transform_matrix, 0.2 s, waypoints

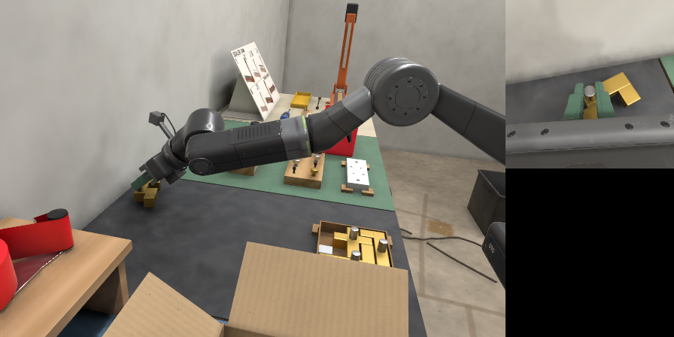R 981 32 55, 74 -8 -67, -11 -99 0, 15. Base. Camera 584 705 450, 18 -89 -42, -97 -22 5
matrix: 0.663 -0.109 0.741 0.981 -0.076 -0.994 -0.079 0.032 0.745 -0.004 -0.667 0.055; gripper: 0.015
base: 0.000 0.000 0.000

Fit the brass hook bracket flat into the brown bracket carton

matrix: 0.668 -0.109 0.736 0.974 -0.075 -0.994 -0.079 0.033 0.740 -0.002 -0.672 0.087; gripper: 0.000
